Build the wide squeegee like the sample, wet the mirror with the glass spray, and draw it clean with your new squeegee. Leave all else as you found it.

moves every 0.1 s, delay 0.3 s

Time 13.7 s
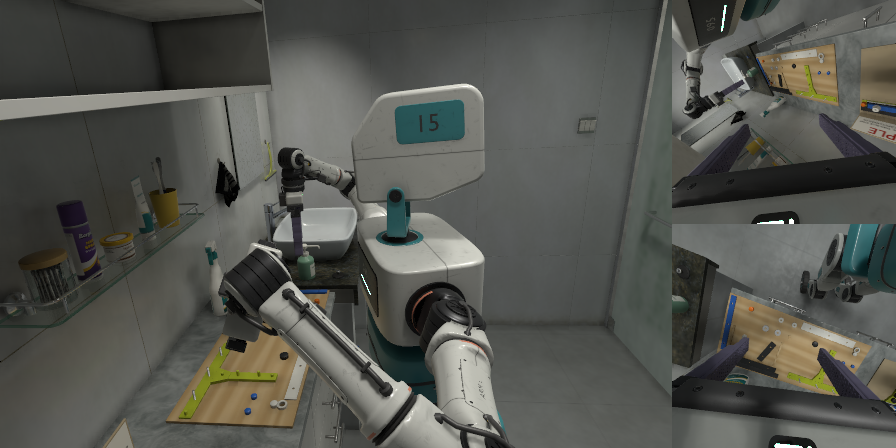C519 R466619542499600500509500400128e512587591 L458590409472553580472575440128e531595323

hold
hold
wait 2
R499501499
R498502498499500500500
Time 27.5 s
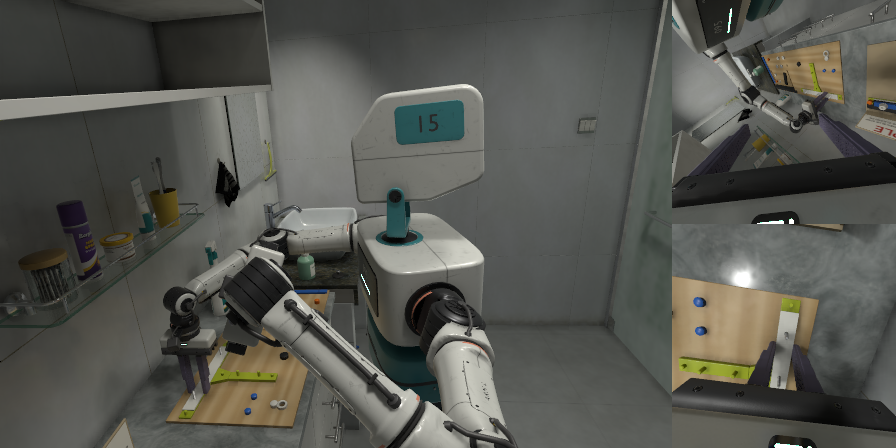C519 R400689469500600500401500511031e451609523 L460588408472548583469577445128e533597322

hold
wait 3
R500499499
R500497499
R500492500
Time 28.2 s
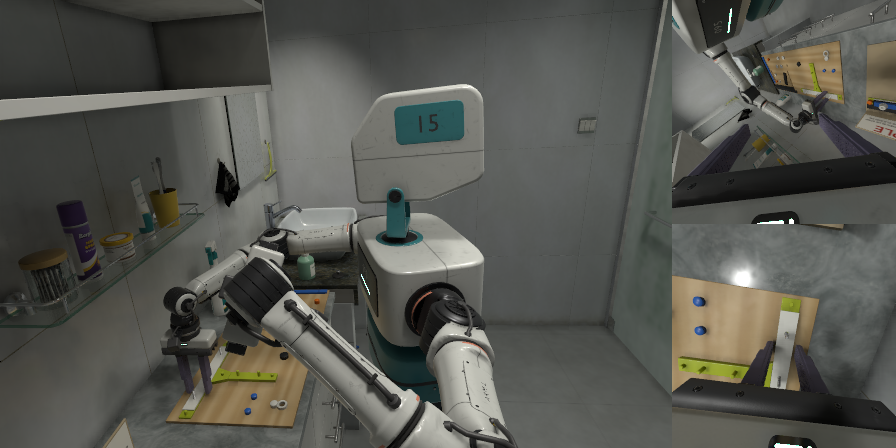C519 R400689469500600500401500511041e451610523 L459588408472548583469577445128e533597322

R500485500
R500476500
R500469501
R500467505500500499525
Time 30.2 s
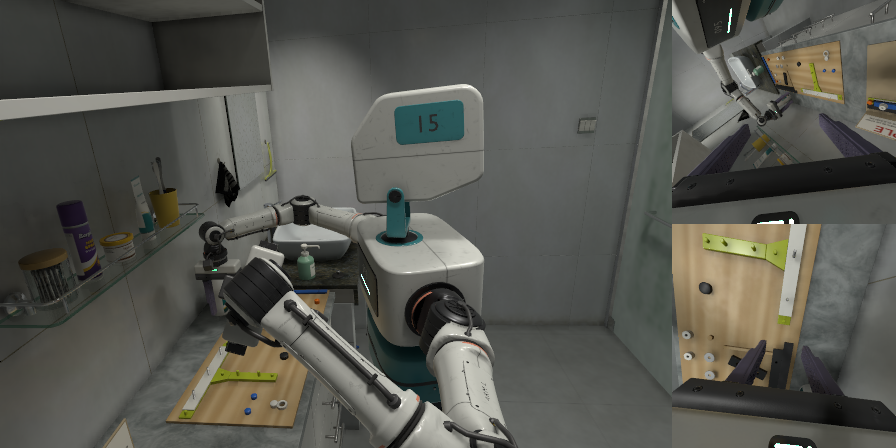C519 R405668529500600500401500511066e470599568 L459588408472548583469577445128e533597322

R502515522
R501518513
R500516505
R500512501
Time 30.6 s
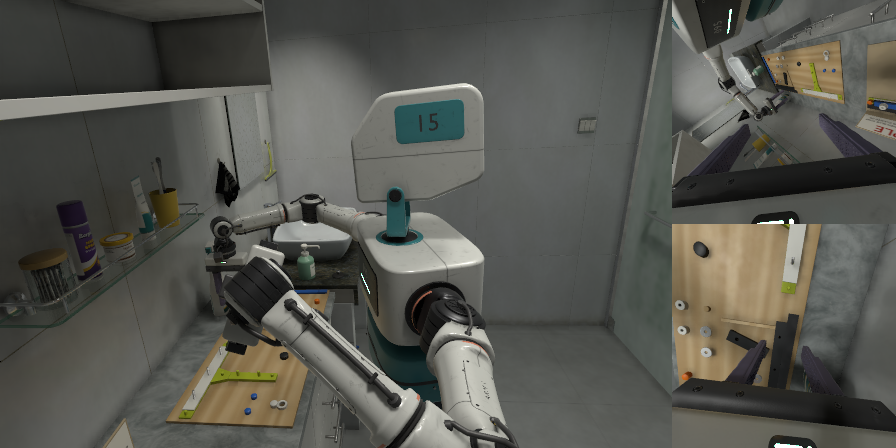C519 R407670548500600499401500511066e477600576 L460588408472548583469577445128e533597322

R500507500
R500503500
hold
hold
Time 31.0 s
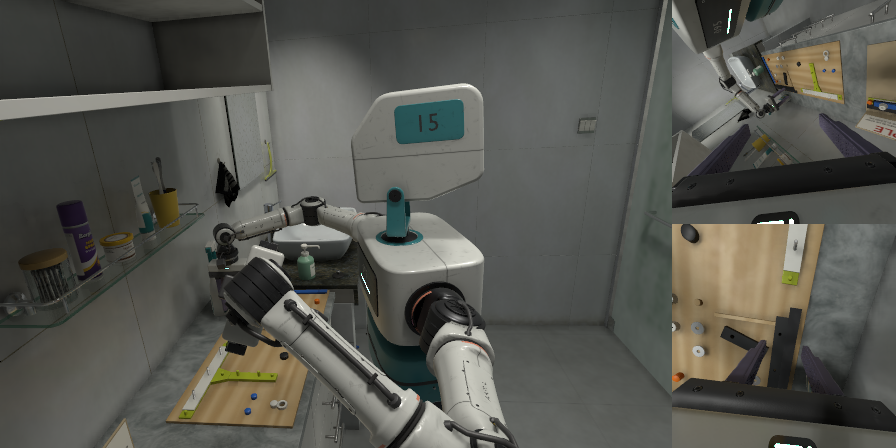C519 R407677551501600500401501511066e478603576 L459588408472548583469577445128e533597322

R500504500
R500509500
R500516499
R499520499
R499518500
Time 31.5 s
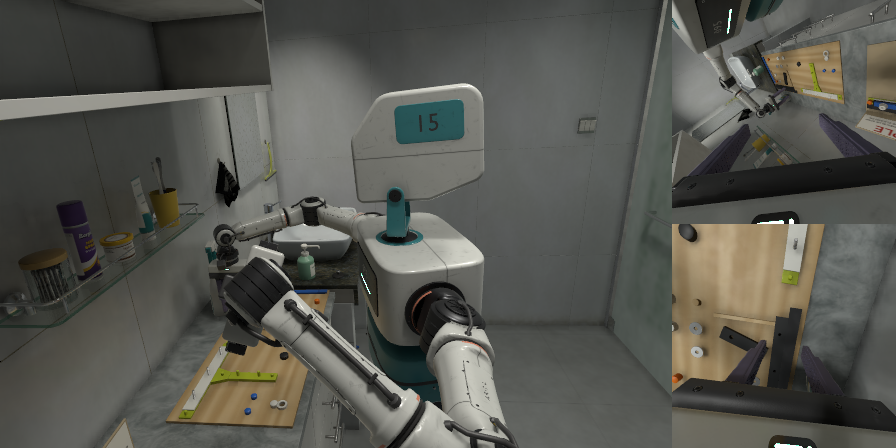C519 R407678551500600500401500511066e478603576 L459588408472548583469577445128e533597322

R500514500
R500509500
R500505500
hold
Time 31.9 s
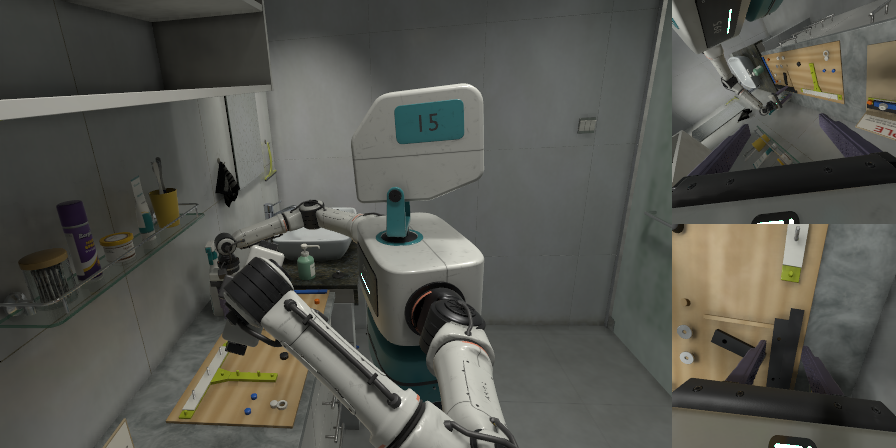C519 R407686551501600500401501511066e477606576 L459588408472548583469577445128e533597322

hold
R500500500500500500479
hold
hold
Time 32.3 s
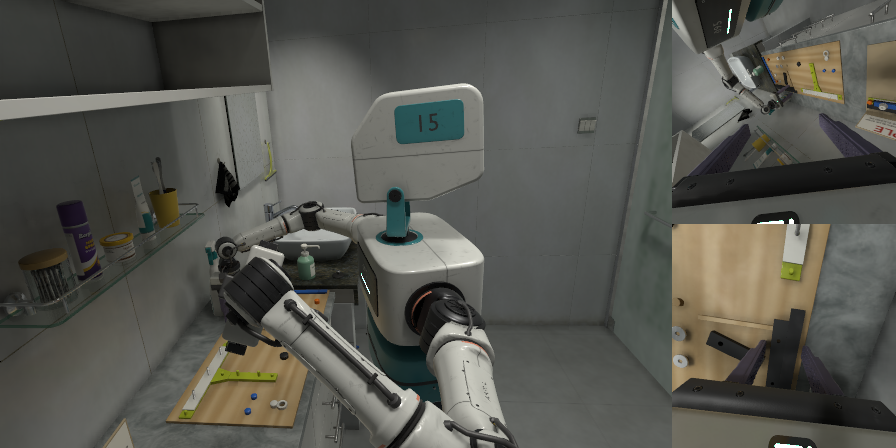C519 R407688551500600500401500511066e477606576 L459588408472548583469577445128e533597322

hold
hold
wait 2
R500498500
R500495500500500500490
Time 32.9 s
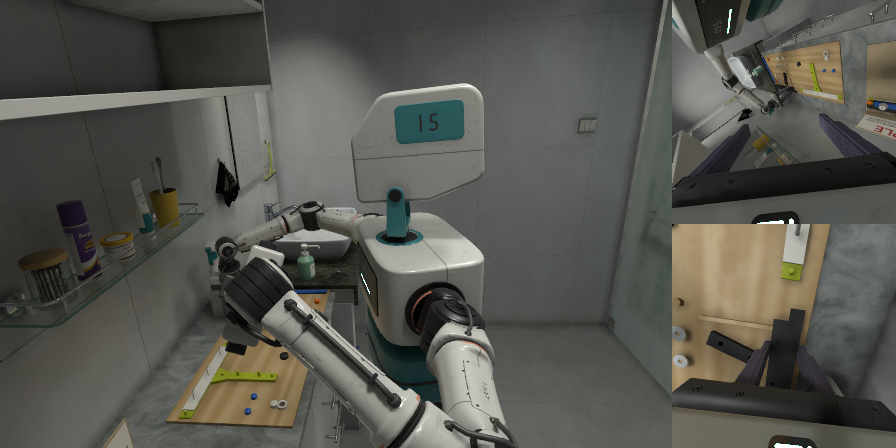C519 R407688551501600500401501511050e477606576 L459588408472548583469577445128e533597322

R499489500
R499487500500500500504
hold
hold
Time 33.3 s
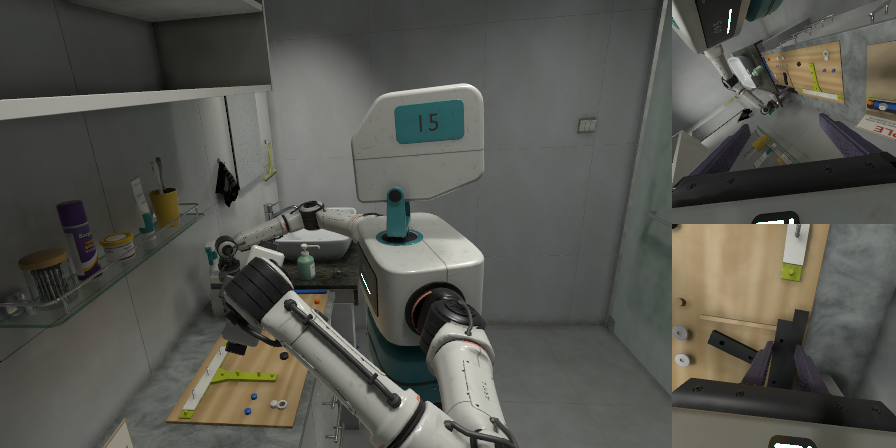C519 R407687551501600500401501511040e477606576 L459588408472548583469577445128e533597322

hold
R500497500500500500537
R500493500
R500487500
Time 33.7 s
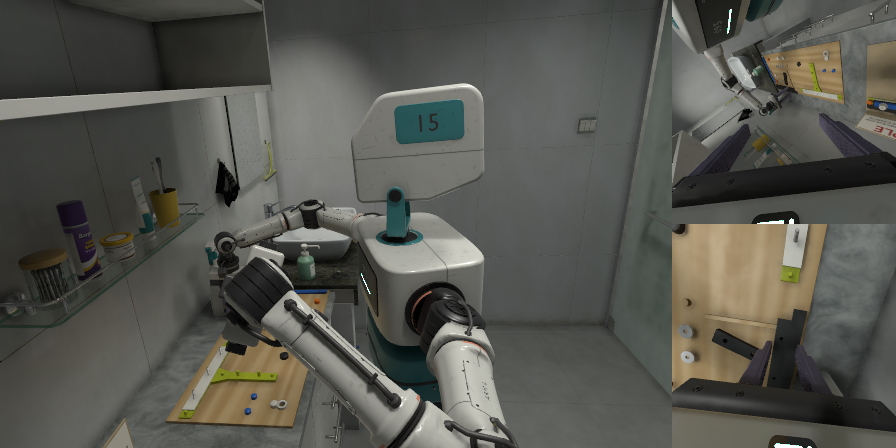C519 R407684551500600500401500511044e477605576 L459588408472548583469577445128e533597322

R500483500
R500485500
R500491500
R500496500
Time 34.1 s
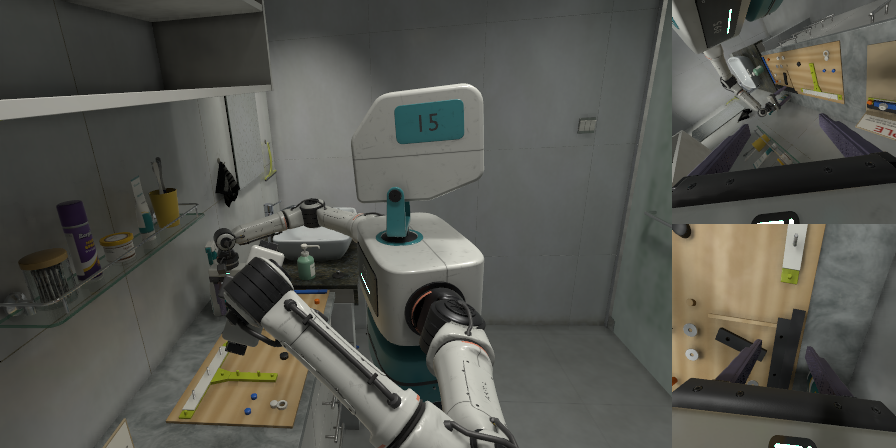C519 R407680551500600500401500511081e477604576 L459588408472548583469577445128e533597322

hold
hold
R500499500
R500498500
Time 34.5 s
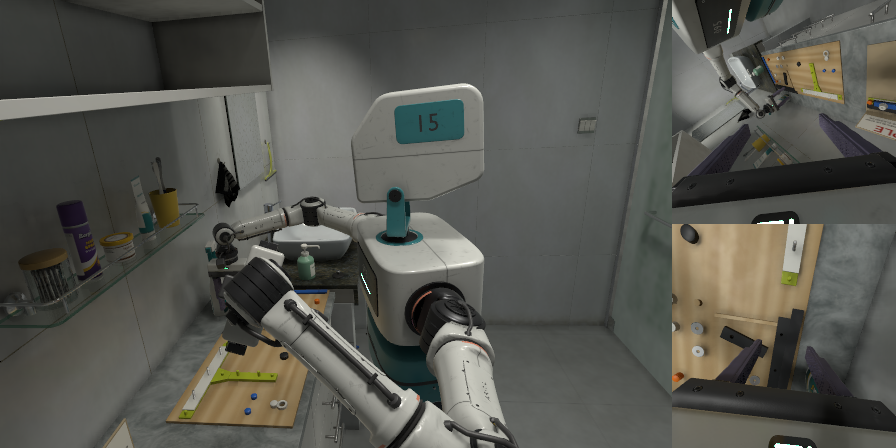C519 R407676551500600500401500511081e477603576 L459588408472548583469577445128e533597322

R500495500
R500491500
R501487500500501500500
R501485500500503500484
R502487500500508500500
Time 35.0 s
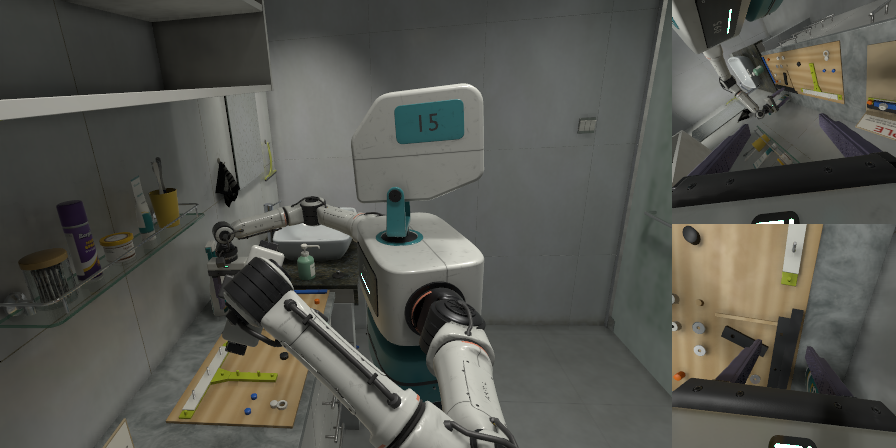C519 R407675551500600500401500511081e478603576 L459588408472548583469577445128e533597322

R504490500500515500500
R507494499500522500500
R509497499500528500500
R510499499500532500500
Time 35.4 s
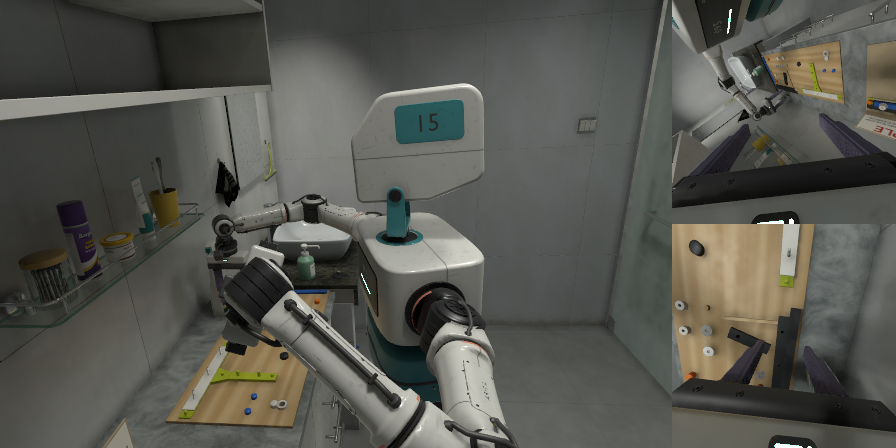C519 R408669551500600500402500520065e478601577 L459588408472548583469577445128e533597322

R511500499500533500500
R511500499500534500500
R511500500500534500500e508498506
R510500499500534500500e507498505
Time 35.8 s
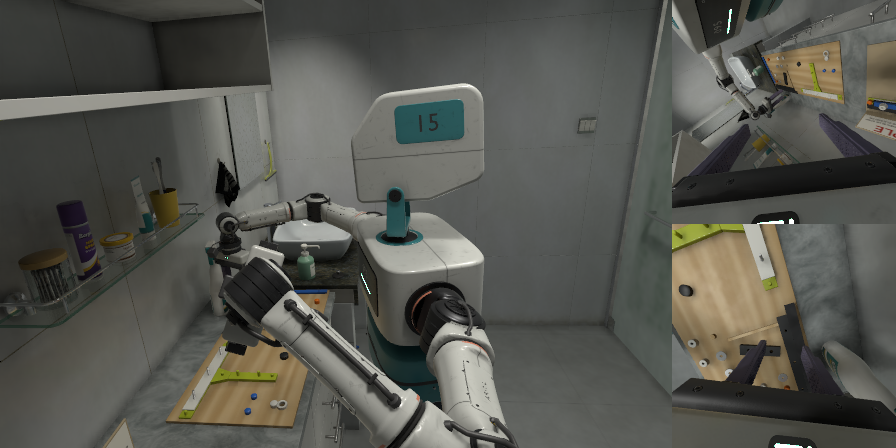C519 R412668551500600500419500559065e481601579 L459588408472548583469577445128e533597322

R510501499500534500500e507500505
R510501499500534500500e507501505
R510500500500534500500e506499504
R507500500500534500500
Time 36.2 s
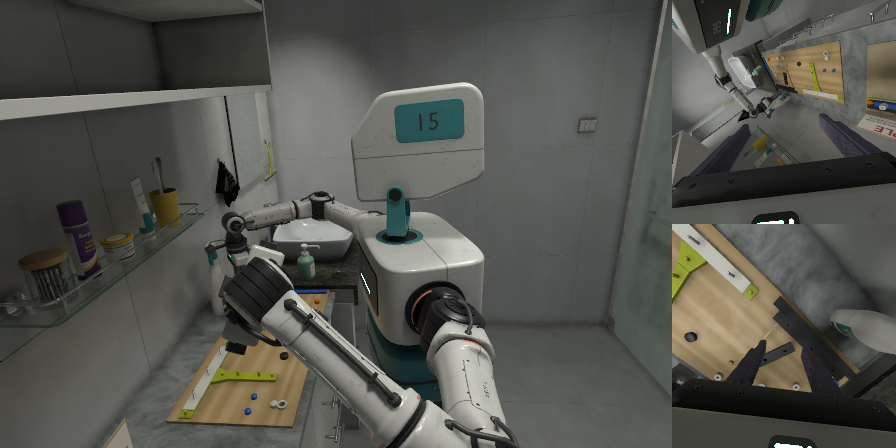C519 R416668550500600500453500588065e484600582 L459588408472548583469577445128e534596322

R503500499500534500500
R497500500500534500500
R493500501500534500500
R490500501500534500500
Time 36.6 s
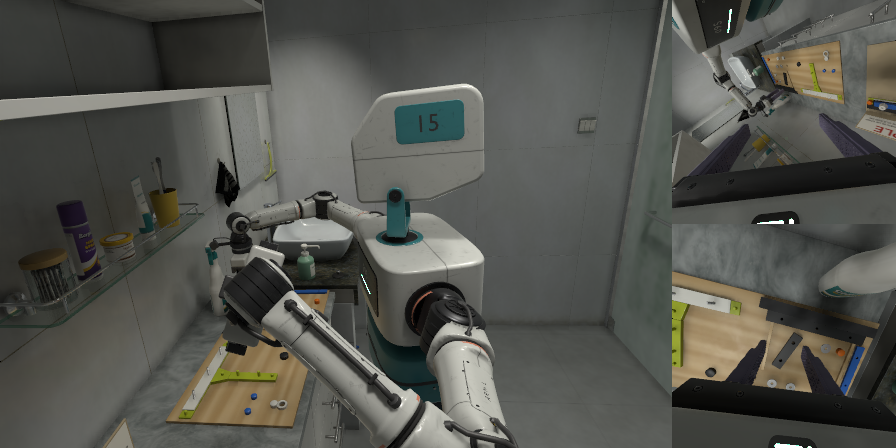C519 R420668550500600500503500600065e487600583 L460588408472548583469577445128e533597322

R489500501500534500500
R489500501500534500500
R489500501500534500500e493495494
R488500501500534501500e492497494
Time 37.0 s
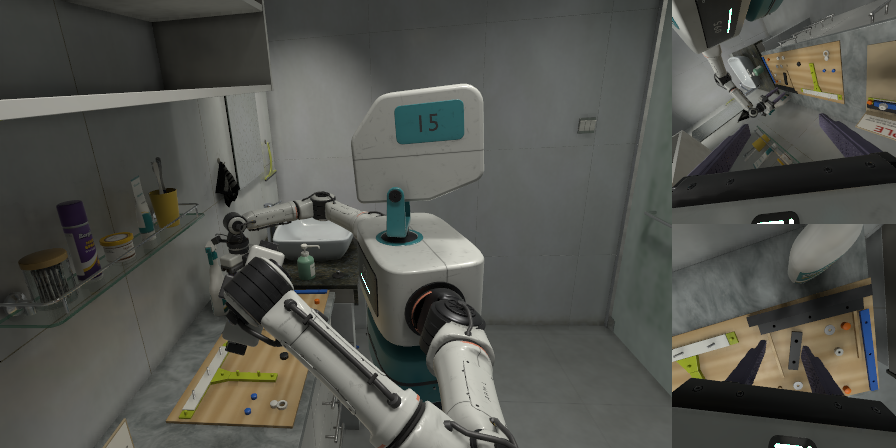C519 R417668550500600500552500586065e485601582 L459588408472548583469577445128e533597322

R488499502500534501500e492498494
R489500502500533500500
R489501501500532500500
R490505501500529500500
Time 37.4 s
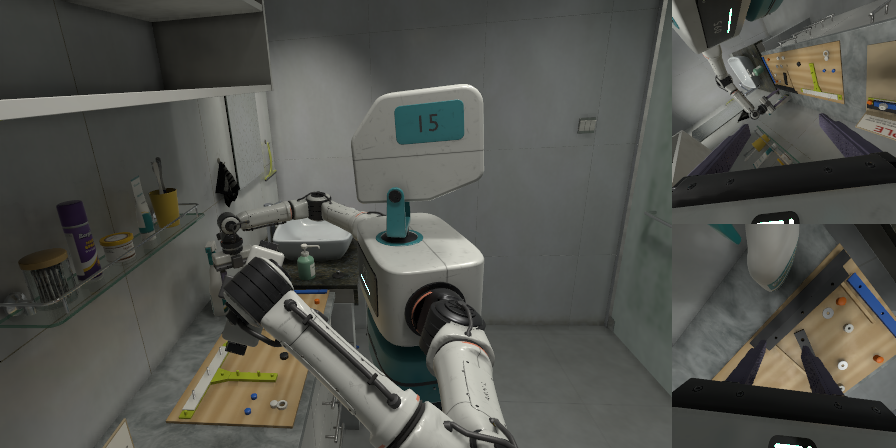C519 R412668551500600500587500549065e482600580 L459588408472548583469577445128e533597322

R492510501500524500500
R495516501500516501500
R497520501501509501500
R498520501500504500500
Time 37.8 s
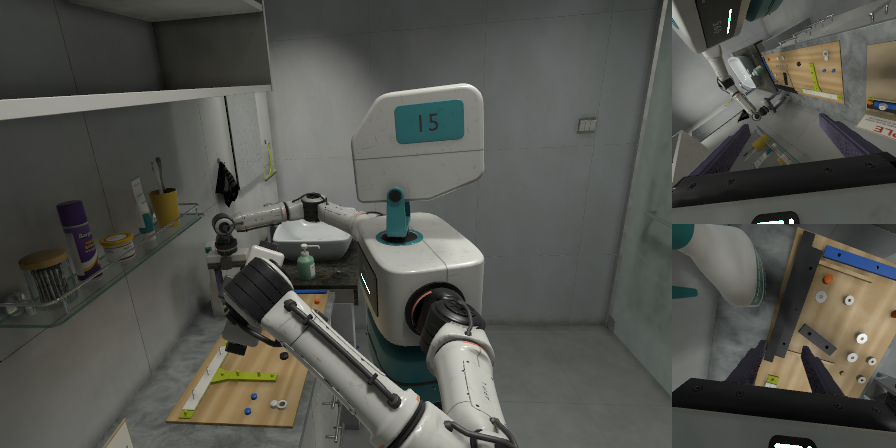C519 R407669552500600500600499498065e478600577 L459588408472548583469577445128e533597322

R499517499
R500511499500500500500
R501505500
R500502500
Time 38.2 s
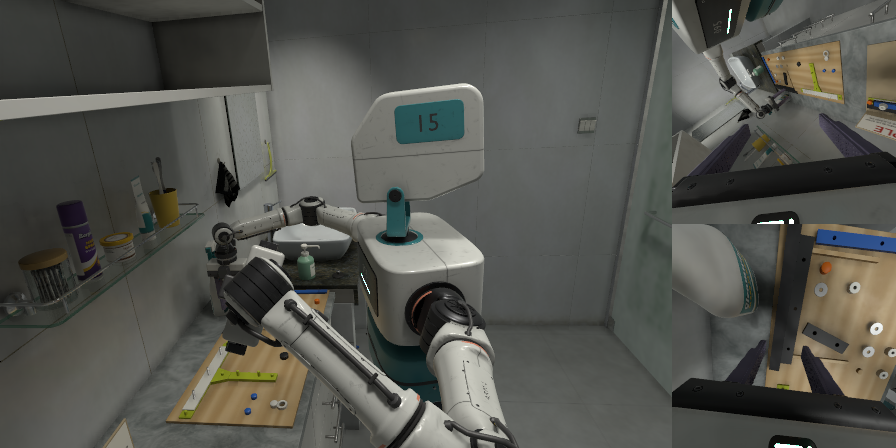C519 R406677552500600500599500486065e477602576 L459588408472548583469577445128e533597322

hold
hold
hold
R500503499
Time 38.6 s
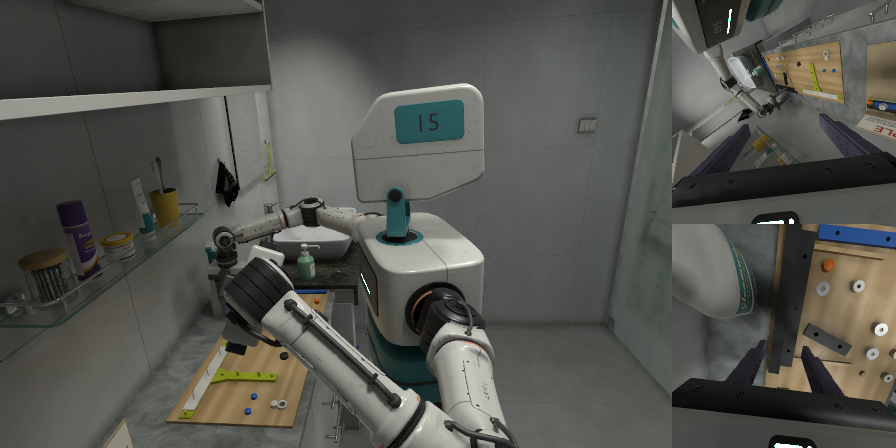C519 R406680552500600500599500486065e477603576 L459588408472548583469577445128e533597322

R500508498
R500516498
R500520498
R500518498
R500513499
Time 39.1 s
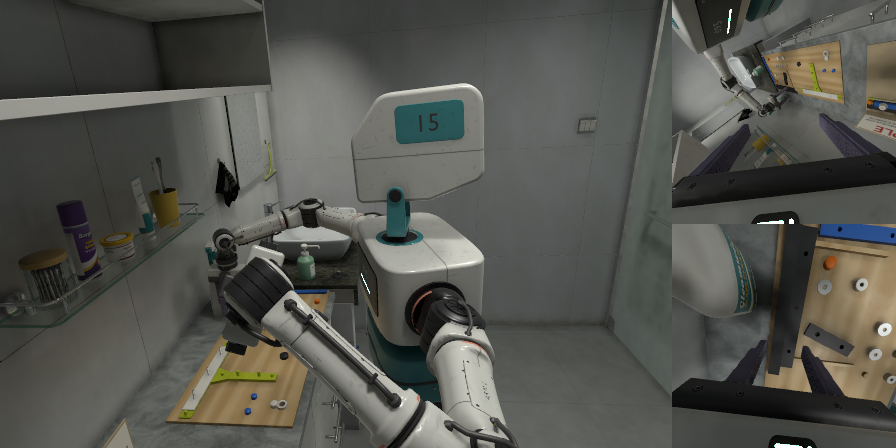C519 R406682551500600500599500486065e476604575 L459588408472548583469577445128e533597322

R500509500
R500505501
hold
hold
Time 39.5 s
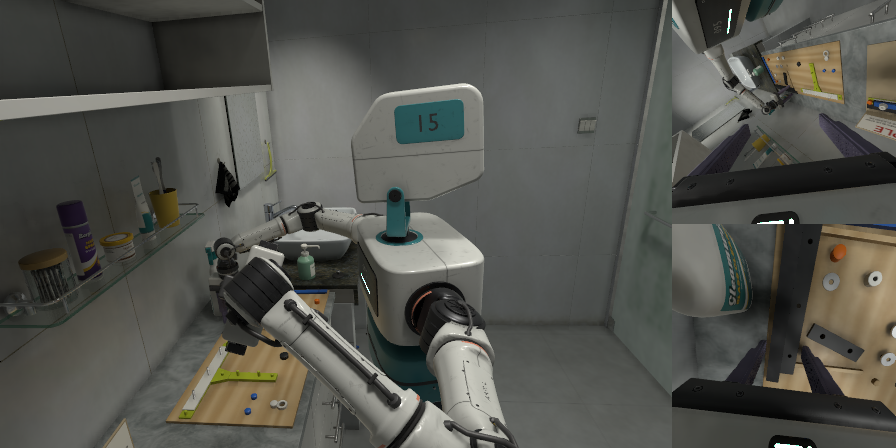C519 R406689551500600500599500486065e476607575 L459588408472548583469577445128e533597322

R500500500500501500479
hold
hold
hold
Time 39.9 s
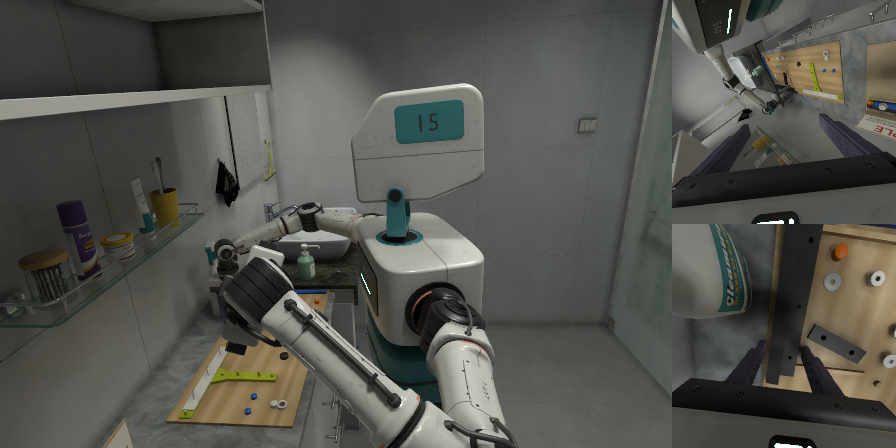C519 R406690551500600500599500486065e475607574 L459588408472548583469577445128e533597322

hold
hold
hold
R500499500
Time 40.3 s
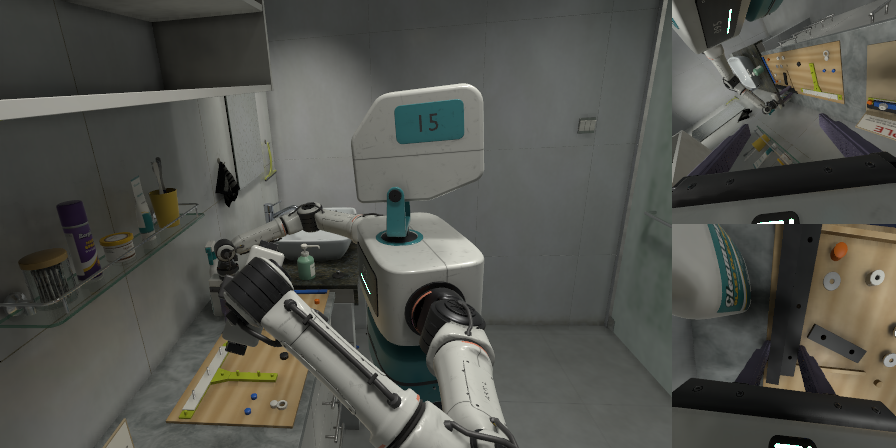C519 R406690551500600500599500485050e475607574 L459588408472548583469577445128e533597322

R500496500500500500490
R500490500
R500483500
R500477498
R499474494
R498477485
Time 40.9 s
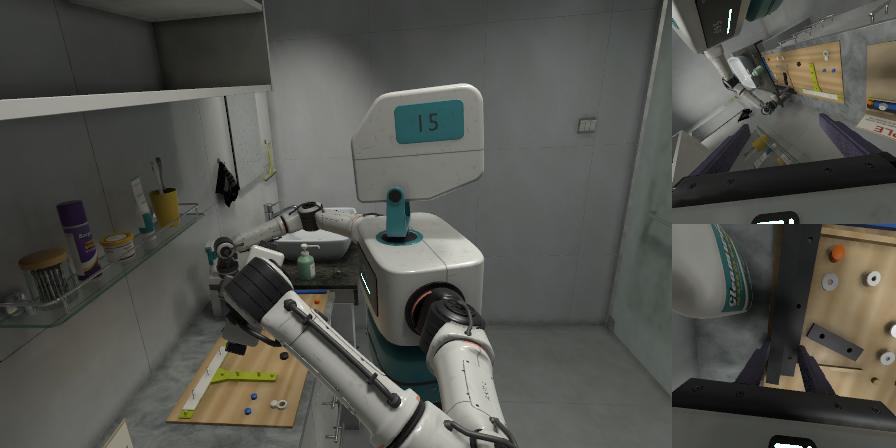C519 R406688551500600500599500485050e476606575 L459588408472548583469577445128e533597322

R498483475500499500500e491490491
R497490463
R496495453
R495498447
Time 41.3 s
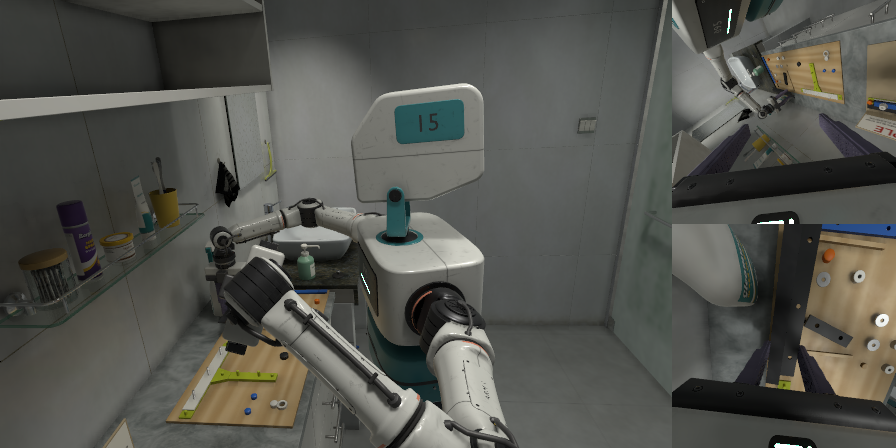C519 R405677546500600500599500485050e475603574 L459588408472548583469577445128e533597322

R495499445
R495500445500499500500
R494500445
R494500444
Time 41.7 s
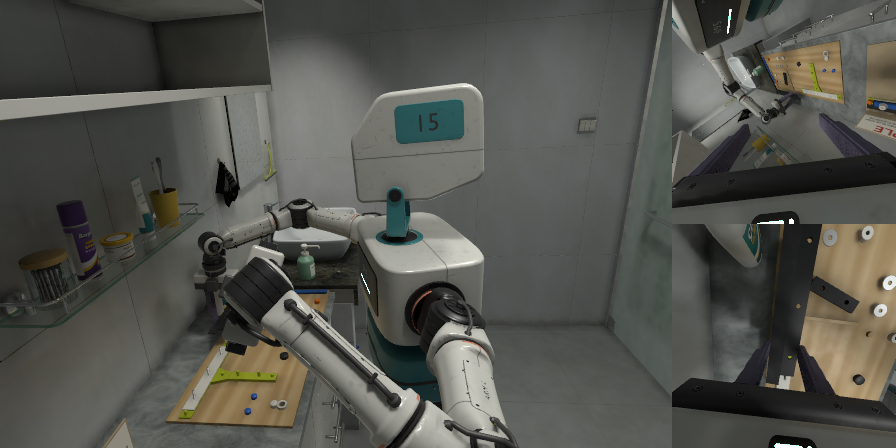C519 R403675526500600500599500486050e468601566 L459588408472548583469577445128e533596322

R495500444
R495500445
R495500445
R495500446500499501500
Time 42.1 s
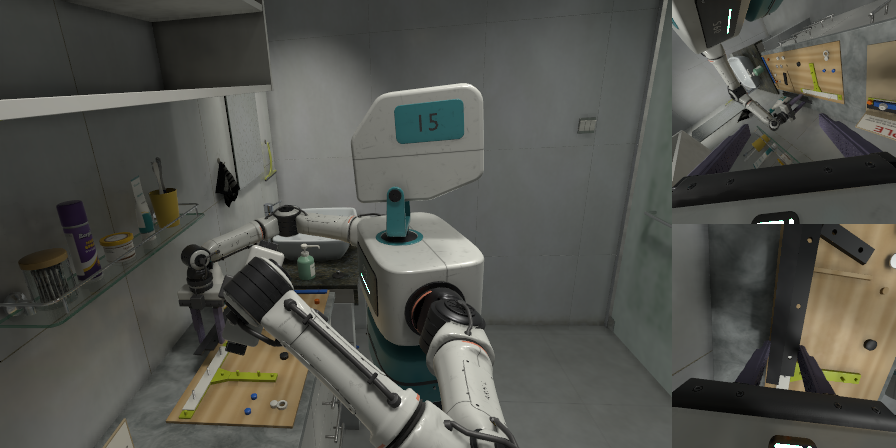C519 R400675501501600500599499487050e459601551 L459588408472548583469577445128e533596322

R495501450
R496503459
R497506470
R498507483
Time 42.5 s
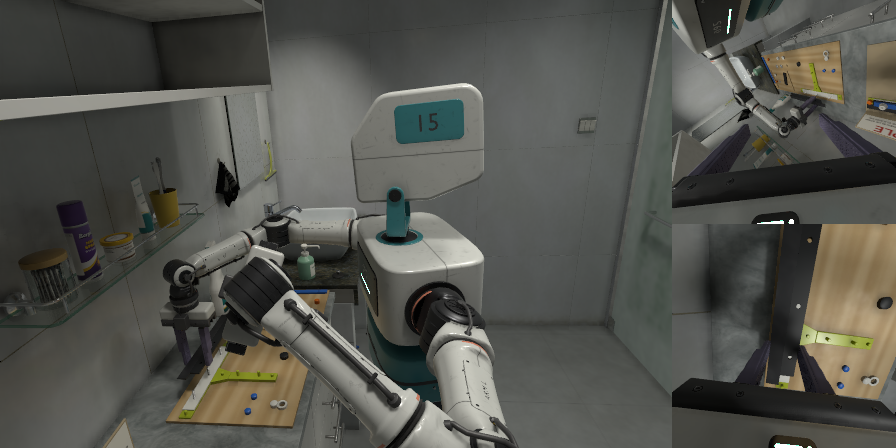C519 R398675478500600500599500488050e452602532 L459588408472548583469577445128e533596322

R499506492
R499504497
hold
hold
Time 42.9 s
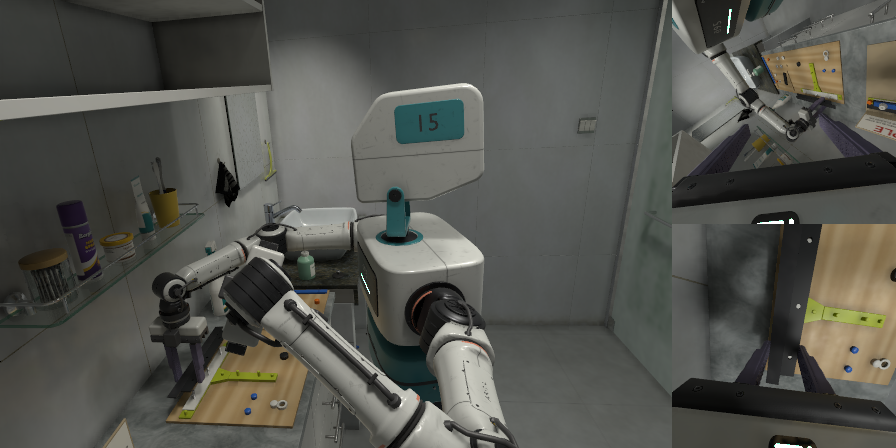C519 R397678466500600500599500488050e451604518 L459588408472548583469577445128e533596322

hold
R500501501
R500502502
R500503502500499499500
R499504501
R500505500500500500500
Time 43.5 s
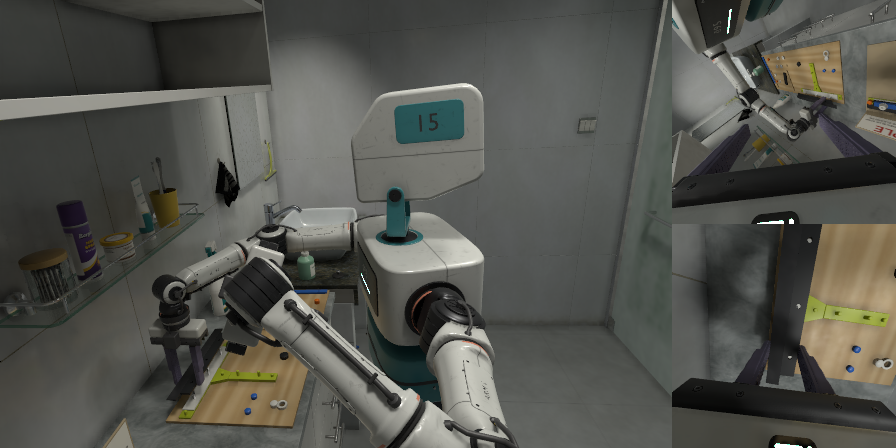C519 R396679466500600500599500488050e451605518 L459588408472548583469577445128e533597322

R500505500
R500505500
R500505500
R500505500
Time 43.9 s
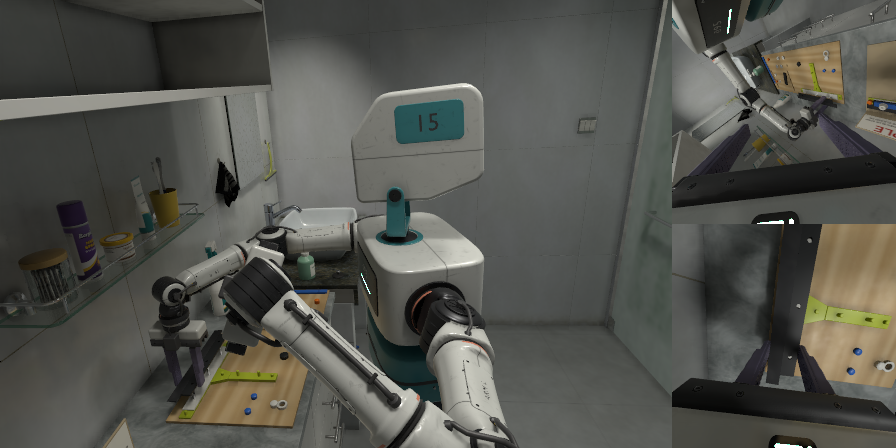C519 R396681466500600500599500488050e451606517 L459588408472548583469577445128e533597322

R500505500
R500505500
R500506500
R500500500
